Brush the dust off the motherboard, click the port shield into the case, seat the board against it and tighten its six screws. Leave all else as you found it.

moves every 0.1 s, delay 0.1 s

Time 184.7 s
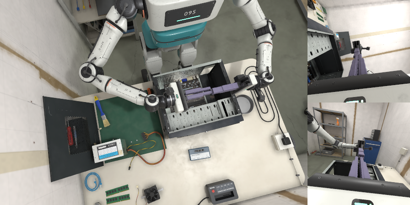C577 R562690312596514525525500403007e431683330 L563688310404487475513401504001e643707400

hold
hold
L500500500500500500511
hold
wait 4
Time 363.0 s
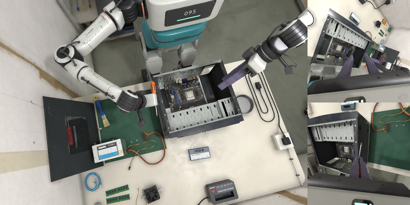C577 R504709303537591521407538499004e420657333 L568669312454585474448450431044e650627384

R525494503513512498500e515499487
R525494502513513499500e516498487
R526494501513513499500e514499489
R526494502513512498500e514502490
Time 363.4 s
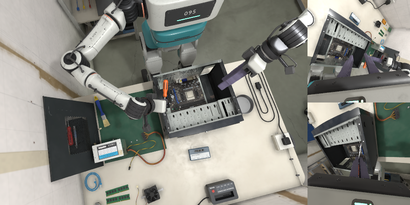C577 R516706304543584532410537525004e427657327 L568669313454585474448450431044e650627384

R525493502513512498500
R525493501513512499500
R526493501513513499500
R526493501513513498500
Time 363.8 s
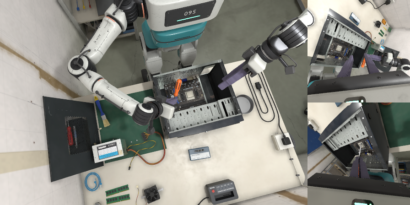C577 R527703304551577539418531548004e433659324 L568669313454585474448450431044e650627384

R526493501513512498500
R526493501513512498500
R526493501513512498500e510503495
R526493500513512498500e510501495
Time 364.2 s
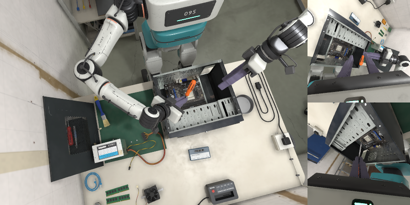C577 R538700305561567543429521567004e438661321 L568669313454585474448450431044e650627384

R525493500513513499500
R526493500513513499500
R526493500513512498500
R524493500512511498500
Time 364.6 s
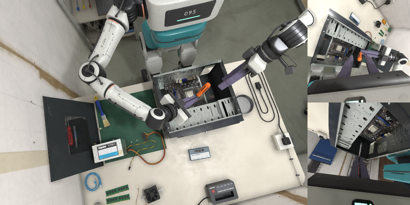C577 R550697305570557543444506582004e442662319 L568669313454585474448450431044e650627384

R516495499508508499500
R508497500504504499500
hold
hold
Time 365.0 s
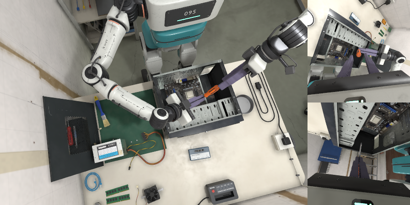C577 R554696305574553542450500587004e443663319 L568669313454585474448450431044e650627384

hold
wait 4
L495509498
L490519495
L487523494
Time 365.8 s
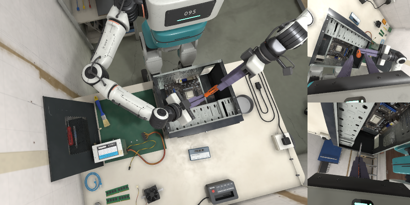C577 R554696305574553542450500587004e443663319 L566673311454585474448450431044e649628382

L487522494
L489520494
L490519494500499500500e494500492
L492514495
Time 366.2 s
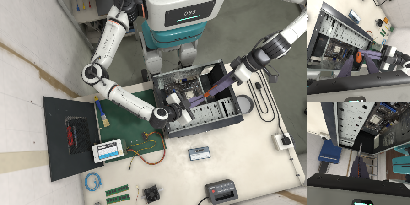C577 R554696305574553542450500587004e443664319 L561682309454585474448450431044e647629378

L495508497
L498505499
L499502500
hold
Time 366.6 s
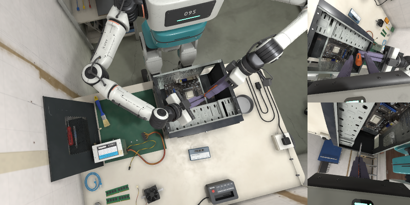C577 R554696305574553542450500587004e443664319 L559685308454585474448450431044e646630377

L500500500
L500500500500500500460
L500500500500500500460
L500500500500500500460
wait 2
L500500500500500500477
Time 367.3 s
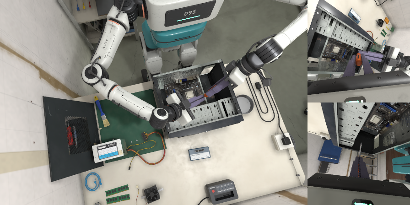C577 R554696305574553542450500587004e443664319 L559685308454585474448450431020e646630377

hold
hold
R500500500500500500512
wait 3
R492495495 L500500500501497501500
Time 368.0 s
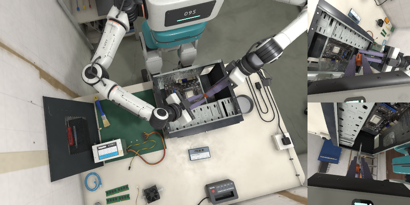C577 R554696305574553542450500587016e443664319 L559685308454585474448450431020e646630377

R477485487e488491505 L500500500504491502500
R465483481500503500500e479489509 L500499500507487503500
R460490479500508500500e471493514 L500499500508487504500
R459498479500512500500 L495510500509487501500
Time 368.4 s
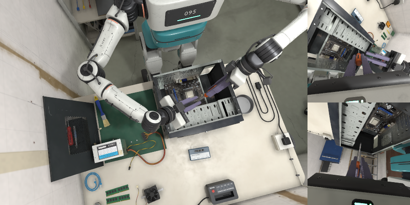C577 R543691299575553539454501589016e434660323 L559685308455585473460454421020e645629377

R459501478500514500500 L486529501512486495500
R457505478500514500500 L479543501514486489500
R456506477501515500500 L477547502514487487500
R457506477501515500500e472497526 L477547502512487487500
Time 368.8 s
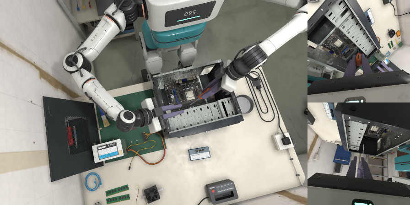C577 R525692289582553522474501596016e420661333 L553699308468593482475473407020e631625364

R457505478500515500500 L478547502511486486500
R457505478500515501500 L479546502510485486500
R457506478500515501500 L478545502510485486500
R457504477500515500500 L483539501507485489500
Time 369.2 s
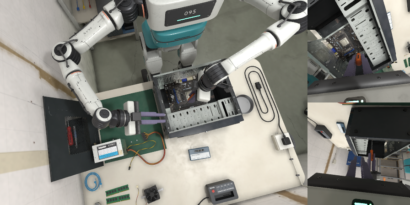C577 R506694279585553503497500600016e410660343 L543720309491599495493494400020e605629350

R456505478500515500500 L490532501504485494500
R465503482500513500500 L497525500501488498500
R480502490500507500500 L499522500
R492501496500503500500 L500517500
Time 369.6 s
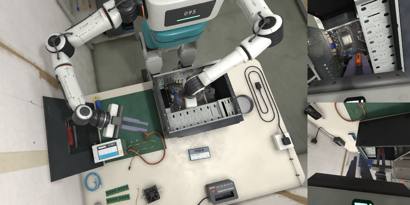C577 R489695271584553486517500599016e405660350 L539733309500600500512500401020e596635347

R498501499 L500510500500500500500
L500504500
hold
hold
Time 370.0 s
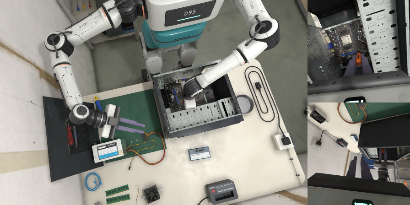C577 R488696270584553484518500598016e405660351 L539737309500600500512500401020e596637346

hold
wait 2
L501502500
L501504500
L501505500
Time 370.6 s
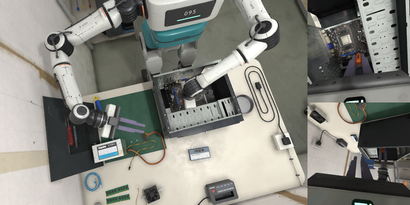C577 R488696270584553484518500598016e405660351 L539738309500600500512500401020e596637346

L500504500
L500503500
hold
hold
L500503500500524500500
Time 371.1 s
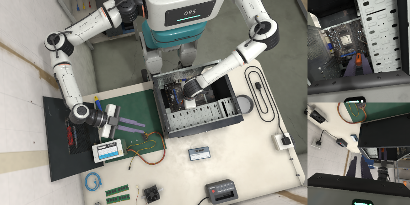C577 R488696270584553484518500598016e405660351 L539738309500600500508500400020e596637346

L500502500500548500500
L500502500500557501500
L501502500500558501500
L500502501500558501500
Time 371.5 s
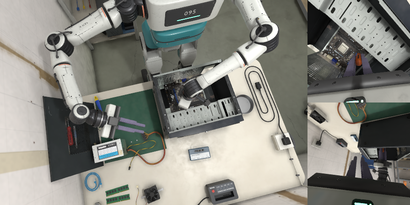C577 R488696270584553484518500598016e405660351 L539738309500600500438500421020e598641345

L500502501500557500500
L500502500500557500500
L501502500500558501500
L501502500501558501500
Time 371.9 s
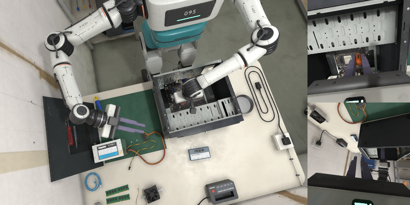C577 R488696270584553484518500598016e405660351 L540739309500600500400500507020e600645345

L501502500500558500500e503504500
L500502501500558500500
L501502500500557500500
L501502500501557500500
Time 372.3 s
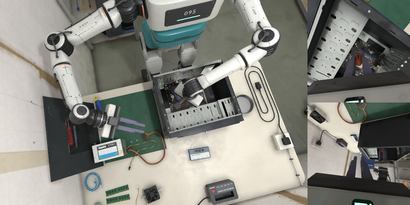C577 R488696270584553484518500598016e405660351 L540739309500600500440500580020e602647345

L501502500501558500500
L500502500500558500500
L501502500500558500500
L501502500500557500500
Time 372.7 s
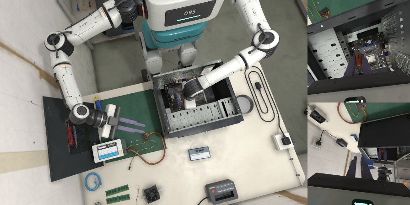C577 R488696270584553484518500598016e405660351 L540739309500600500512500599020e603650345

L500502500500557499500
L500502500500558499500
L500502500500558499500
L501502500500558500500e500500500
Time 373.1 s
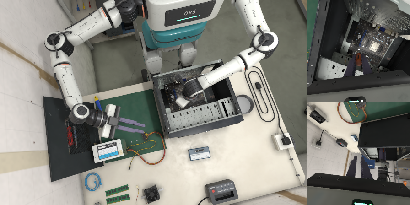C577 R488696270584553484518500598016e405660351 L539739309500600500584500555020e603652345

Re500498499 L501502500500558500500
L500502500500557499500
L500502500500557499500
L500502500500558500500
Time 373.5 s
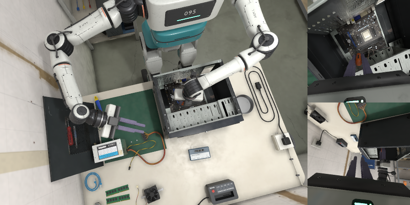C577 R488696270584553484518500598016e405659351 L539739309500600500596500472020e603653345

L501502500500554500500
L500502500500534500500
hold
hold
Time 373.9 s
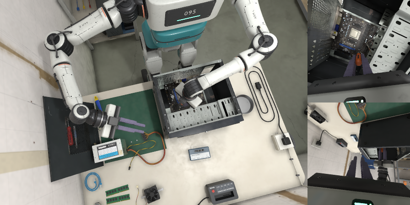C577 R488696270584553484518500598016e405660351 L539739309500600500570500428020e603654345

hold
L501499500
L501497500499495500500
L500497500499474500500
L500499500500453500500
